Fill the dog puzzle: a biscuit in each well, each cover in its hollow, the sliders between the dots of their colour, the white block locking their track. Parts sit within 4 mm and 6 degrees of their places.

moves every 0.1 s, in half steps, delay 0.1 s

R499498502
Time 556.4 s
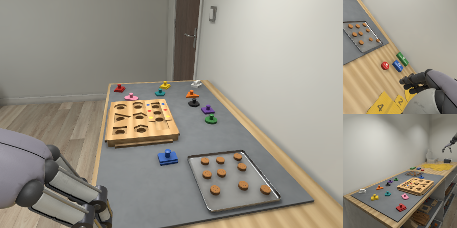C529 R473539274500600500597500525081t513490603i518589604m503590605r489590602e406479322

Rm500499500
Ri498500500m500484499r500491501
Ri496500500m500463488r500464495
Ri496500500m501453468r502447473
Ri497500500m502465463r502457456
Rr502481464
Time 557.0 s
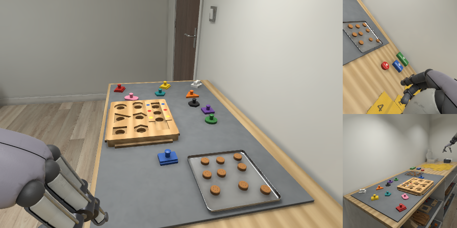C529 R473539274500600500597500525064t513490603i514589604m504545584r490543587e406479322

Rr501496481
Rm500499494
Rm500500496r500500495
R501498503498500499500
R514496503497498494500
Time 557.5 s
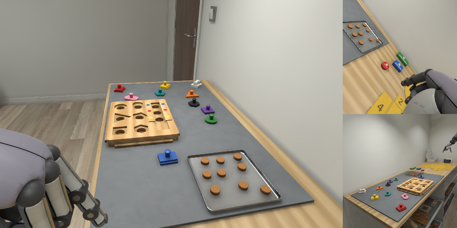C529 R473539274500600500597500525061t513489603i513589604m505536563r492533557e406479322

R539494508492496486500
R569490511484494475500
R598484517478492465500
R623478526474492456500
R640470536473494449500
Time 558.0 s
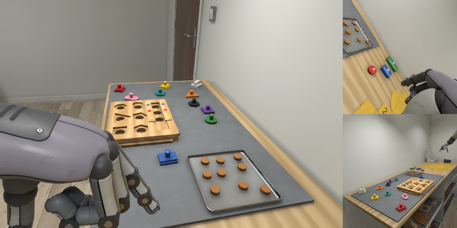C529 R487537276516598490595488530061t513489603i513589604m505537563r491534555e408480323

R649468545472498443500
R651466553473506444500
R643472560476514448500e539538517
R631484565484524455500e541540516
R609504567491532466500e538542514
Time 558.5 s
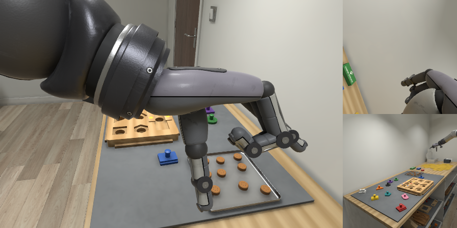C529 R520530286551581471585458533061t513489603i513589604m505537563r491534555e415487325

R585530569501536482500e540544515
R561558577509538500500e537548516
R539584587519534515500e536550517
R521600600526526528500e534552516
R504612614532516538500e532552513
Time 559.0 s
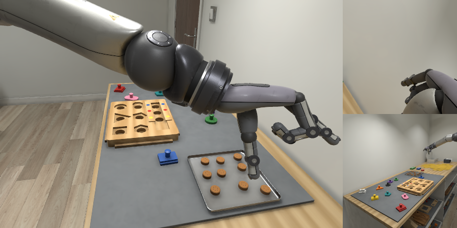C529 R537541301546580461588453508061t513489603i513589604m505537563r491534555e424496328

R489612624536506542500e526548510
R478604624538498543500e524544506
R470588622538492543500e520540504
R465572613535488540500e517534502
R466554600532486533500e512528502
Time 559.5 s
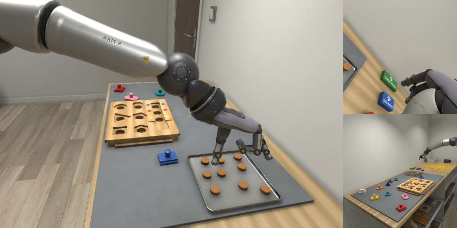C529 R533565329516597484599484497061t513489603i513589604m505537563r491534555e430507330

R470538579527486526500e511522501
R478522556518490517500
R486510534510494510500
hold
R495498504
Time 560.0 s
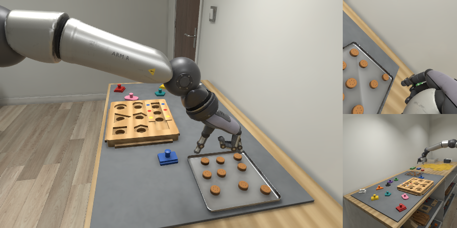C529 R527572344500600500600500504061t513489603i513589604m505537563r491534555e432512331

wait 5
R497496501
R496494503
hold
hold
R497498501
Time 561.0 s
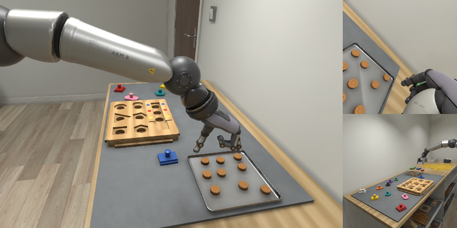C529 R527572344500600500600500504061t513489603i513589604m505537563r491534555e432512331

hold
Rt500503501i500497501
Rt500511501i500489501
Rt500511501
R496498500t500513500i500487500
Rt500511500i500488500
Rt500512500i500487500
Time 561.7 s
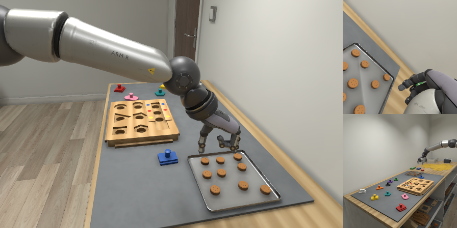C529 R527572344500600500600500504039t513503605i513574605m505537563r491534555e432511331

Rt500504500i500497500
Rt501515498i501487498m500500498r500500499
R499498502t500503500i500496500m500500499r501500500
R499506502t500503500r500500501e500510500
R497522501t500506499i500493499r500501500e500524500
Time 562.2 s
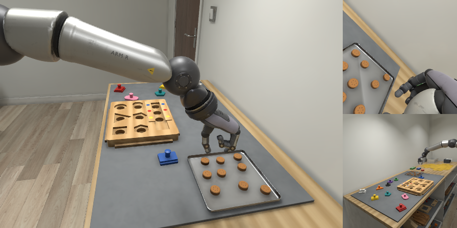C529 R527572344500600500600500504019t513517604i513561605m505537562r492534555e432511331

R497540501t501519496i502481495m500500498r500500498e500540500
R497554501t499499500i499502500m500500501r500500499e500550500
R499556502t499493501i499509502m500500501r500500501e502554501
R497554501e500550500
R497546501r500500501e500548500
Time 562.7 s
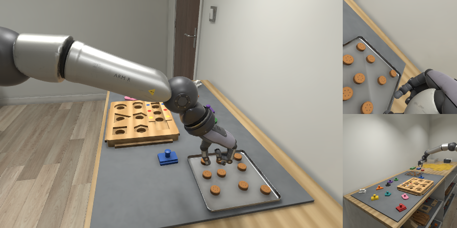C529 R527583344500600500600500504016t512519604i513560605m505536562r492534555e432520331

R497544501e500548500
R497536501e498546499
R497524501e498534499
hold
hold
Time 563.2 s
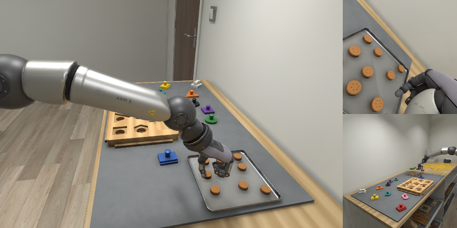C529 R527591344500600500600500504020t512516604i513562605m505536562r492534556e432530331

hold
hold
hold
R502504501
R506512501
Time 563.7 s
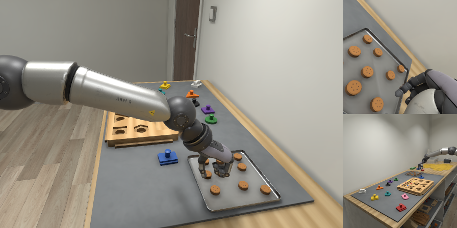C529 R527591344500600500600500504020t512516604i513562605m505536562r492534556e432530331

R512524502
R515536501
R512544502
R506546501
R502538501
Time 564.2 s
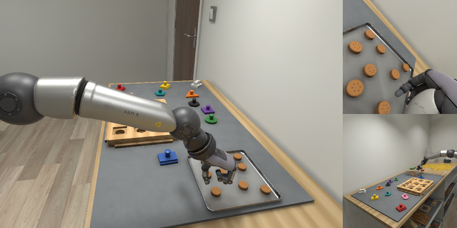C529 R530598344500600500600500504020t512516604i513562605m505536562r492534556e434537330

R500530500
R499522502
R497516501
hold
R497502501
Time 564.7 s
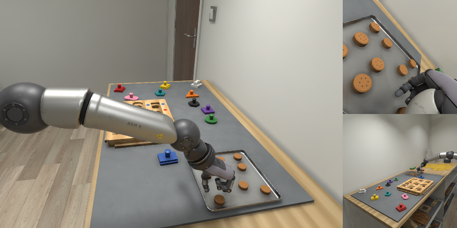C529 R530605344500600500600500504020t512516604i513562605m505536562r492534556e435542330

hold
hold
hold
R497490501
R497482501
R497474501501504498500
